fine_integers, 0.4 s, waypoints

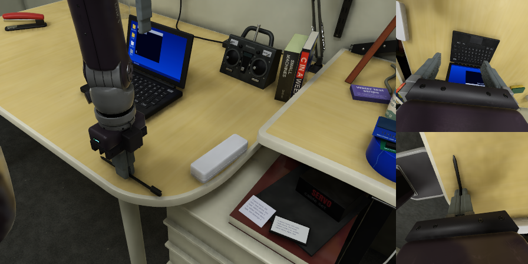R 370 36 14, 0 0 -100, 100 0 0, 5. L 543 180 235, 0 0 -100, 0 100 0, 94. Camera 84 -355 482, 63 46 -62, 61 -79 2
37010,3588,1382,-22170,-22235,-28,489,54349,18021,23459,-7,-31396,10,9400

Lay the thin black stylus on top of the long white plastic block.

38909,1837,5647,-19058,-24940,-102,101,54341,18012,23462,-7,-31406,-3,9400
